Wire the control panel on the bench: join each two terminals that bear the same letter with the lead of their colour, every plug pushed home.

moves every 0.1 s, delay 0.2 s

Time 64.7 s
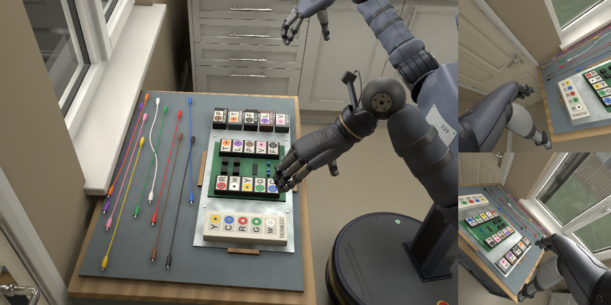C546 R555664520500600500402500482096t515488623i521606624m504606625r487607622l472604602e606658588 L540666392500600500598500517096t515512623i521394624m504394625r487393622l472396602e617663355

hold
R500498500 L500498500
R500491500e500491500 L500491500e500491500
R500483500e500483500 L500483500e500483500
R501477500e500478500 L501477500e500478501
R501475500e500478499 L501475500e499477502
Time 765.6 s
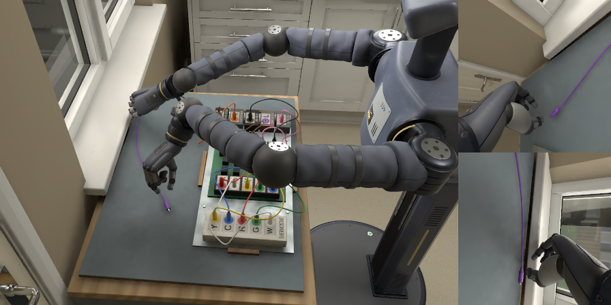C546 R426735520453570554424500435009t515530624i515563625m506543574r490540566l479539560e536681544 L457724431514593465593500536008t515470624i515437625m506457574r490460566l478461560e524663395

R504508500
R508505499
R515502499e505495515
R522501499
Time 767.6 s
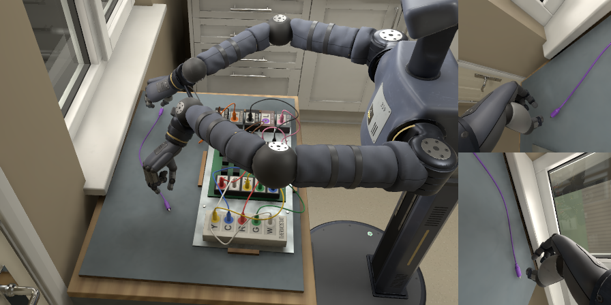C546 R441728524482586547405497470009t515530624i515564625m506543574r490540566l479539560e539677554 L457724431514593465593500536008t515470624i515437625m506457574r490460566l478461560e524663395

R495492506493512497500
R497494504495509498500
R499496502
hold
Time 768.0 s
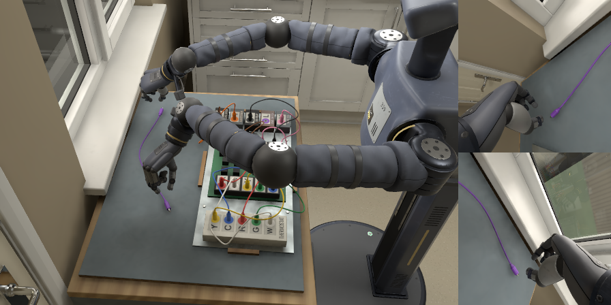C546 R439725526496592538400500490009t515530624i515564625m506543574r490540566l479539560e537676548 L457724431514593465593500536008t515470624i515437625m506457574r490460566l478461560e524663395

hold
hold
hold
R500503500504501500500 L500503501496502499500
R501507500509502500500 L500507502492504498500
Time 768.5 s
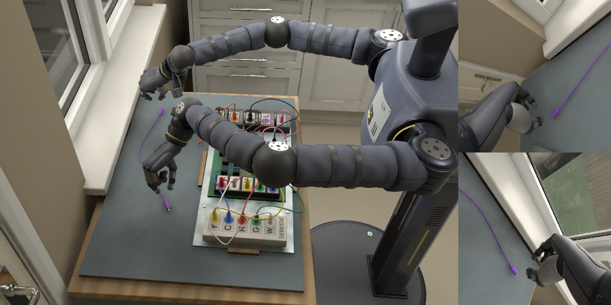C546 R439724527497593537400500493009t515530624i515564625m506543574r490540566l479539560e536675547 L457724431514593465593500536008t515470624i515437625m506457574r490460566l478461560e524663395

R502511499513502500500 L501510503488506497500
R502513498515503500500 L501512503485508497500
R502513498517503500500 L501513503484509497500
R503513499517503501500 L501513503484509496500
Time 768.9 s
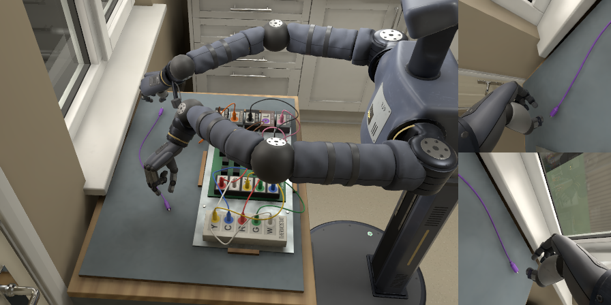C546 R439727527499586550400501496009t515530624i515564625m506543574r490540566l479539560e535676544 L457727431514586451596501529008t515470624i515437625m506457574r490460566l478461560e524664400

R503514499517503501500 L501513503483509496500
R502514500517503500500 L501513503484508497500
R502514499515503500500 L501514503486508497500
R502515499513503500500 L501515502488507497500
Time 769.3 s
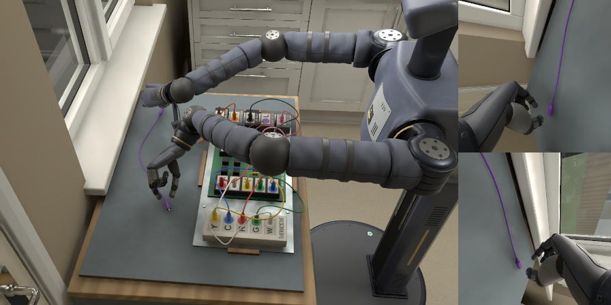C546 R440733528501571571400500501009t515530624i515564625m506543574r490540566l479539560e533680535 L457732432510571430599501516008t515470624i515437625m506457574r490460566l478461560e523668409

R501515499508502500500 L501516501492504499500e501517509
R501515500503500500500 L501516500
R500514501 L500514500
R500512500 L500511501500500500500
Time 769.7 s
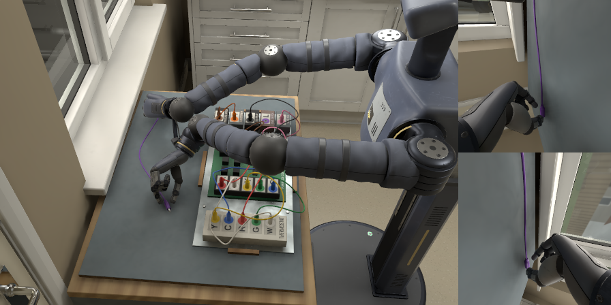C546 R441739528504559581400500504009t515530624i515564625m506543574r490540566l479539560e532685524 L458739432506559420600500508008t515470624i515437625m506457574r490460566l478461560e524675415

R501510499500500500500 L501510500
R500513500 L500512500
R499513500t501504500i500495500 L499512500t501497501i501505500
hold
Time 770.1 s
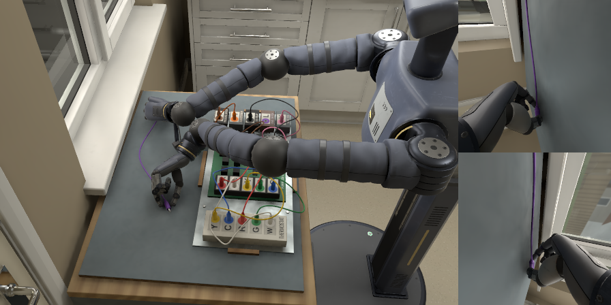C546 R441741528502558581400498504008t514531624i515565625m506543574r490540566l479539560e532688522 L458741432505559419600502508008t514469624i515435625m506457574r490460566l478461560e524678416

Ri501494500 Lt501496501i501506500
Rt501504500i501492499 Lt502494500i501508500
Rt501504500i501492499 Lt502493499i501508499
Rt501504500i501491499 Lt502493499i502510499
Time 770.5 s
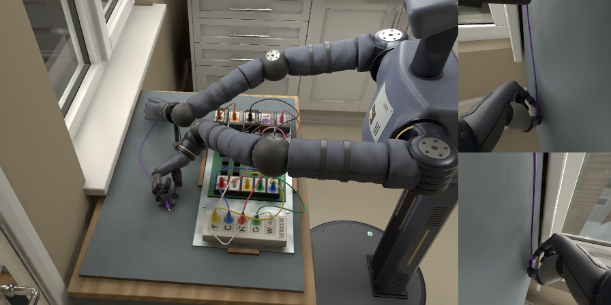C546 R441741528502558582400498504005t514533624i515564626m506543574r490540566l479539560e532688522 L458741432505558419600503508006t513467625i515436626m506457574r490460566l478461560e524679416

Rt501504500i501490499 Lt501494499i501511498
Rt501504500 Lt501497499i501509498
Rt501503499i501491497 Lt502492497i503514495m500500499r500500498l501500499
Rt502508497i503486495m500500498r500500498l500501498 Lt502487495i503519493m500500497r500500497l501500497
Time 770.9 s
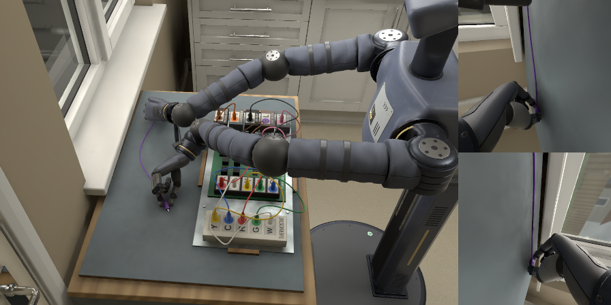C546 R441741528501558582400497504001t514536625i515561627m506543574r490540566l479539560e532688522 L458741432505558419600503508000t514463625i515439627m506457574r490460566l478461560e524678416

Rt502513495i503481493m500500497r500500497l501500497 L500513499t502486495i503520493r500500497
Rt502513495m500500497r500500497l501500497 Lm500500497r500500497l501500497
R501510501i504480493m500500497r500500497l501500497e499498502 L501510499m500500497r500500497
R501505501m500500497r500500497 L501504499i504520493m500500497r500500497l500500498
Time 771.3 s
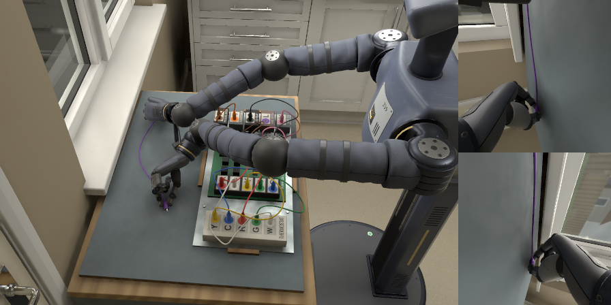C546 R441741528501557582400497504000t514539624i515561627m506544572r490540564l479539557e532688522 L457741432505558419600503508000t514461624i515439627m506457571r490460563l479461557e524678416

R500499501m500500497r500500497l500500498 L500499499m500500497r500500497l500500498
R501494500m500500497r500500497l500500498 L501493499
R502492499 L502491500t503487495m500500497r500499497l500499498
Rt502511496i500486495m500500497r500501497l500501498 Lt503488496i501515495m500500497l500499498
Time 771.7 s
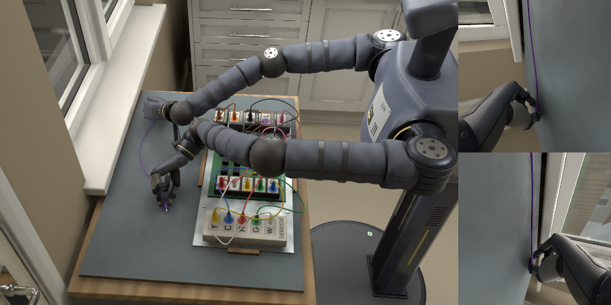C546 R441740528503558581400499504000t514538624i517559627m506544568r490540560l479539554e532686523 L457740432506559419600501508000t514461624i517440627m506456568r490460560l479460554e524677415

Rt502508498i499491497m500500497l500501498 Lt503492498i499509497m500500497l500499498
Rt503508498i500493498 Lt504493498i500508498m500499498r499499499l500499499
Rm500501499r499502500l500501500 Lt504491498m500499500r499498500
Lt503491497l500500501
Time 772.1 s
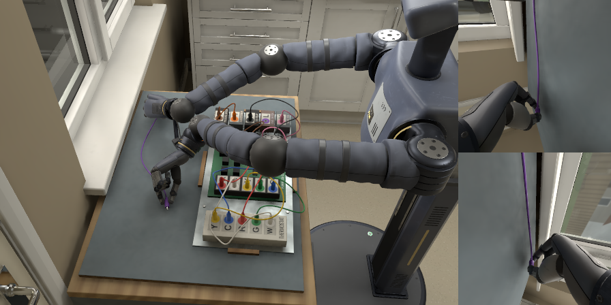C546 R441738528503559581400500504000t514536624i516558626m506544565r490541557l479540552e532685524 L458738432506559420600500508000t513463624i516442626m506456564r490459557l479459552e524676414

Rt501508498 Lm500500501
Rt501510497i501490497 Lt502489497i501510497
R500498500t501511496i501489496 L500498500t501488496i501511496l500500499
R500496500m500500499r500500499l500500499 L500496500m500500499r500500499
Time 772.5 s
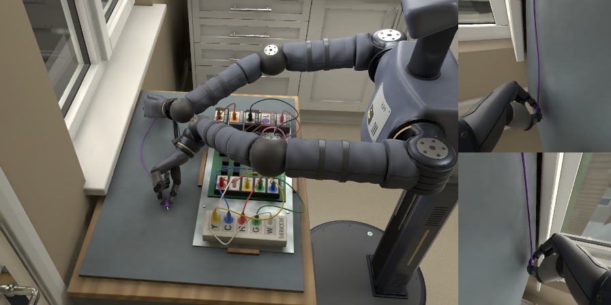C546 R441738528503559581400500504000t516537624i516559626m506545564r490542557l478541552e532685524 L458738432506559420600500508000t515463624i516441627m507455564r490458557l478459552e524676414

R500495501t501511496 L500495500t502488496l500499499
R500496500r500501499 L500496500r500499499
R500498500
L500499500
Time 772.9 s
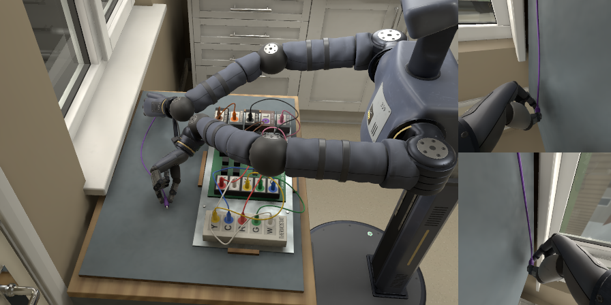C546 R441737528503559581400500504000t516537624i516558626m506545564r490542557l478541551e532684525 L458737432506559420600500508000t514463624i516441626m507455564r490458557l478458551e524675414

hold
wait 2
R500496499499500500500 L500497501501500500500
R500491498498500500500 L500492501502500500500
R501485498496500500500 L501485502504500500500
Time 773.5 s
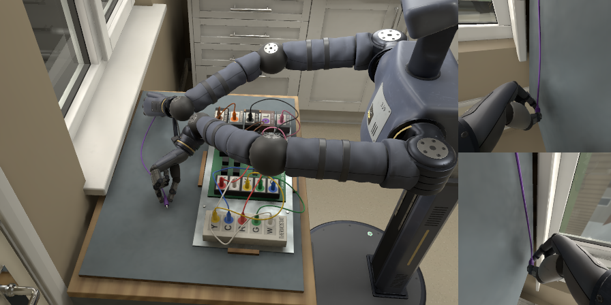C546 R441736528503559581400500504000t516537624i516558626m506545564r490543556l478541551e532684525 L457736432506559420600500508000t515463624i516441626m507455564r490457556l478458551e524674414

R503480497494500500500 L502480504506501500500
R505475496491499500500 L503475506509501500500e499479489
R508472496489499500500e503478525 L504473507511501500500
R511471498487500500500t501513496i502489497m500500499r500500499l500501500 L505472508513501500500
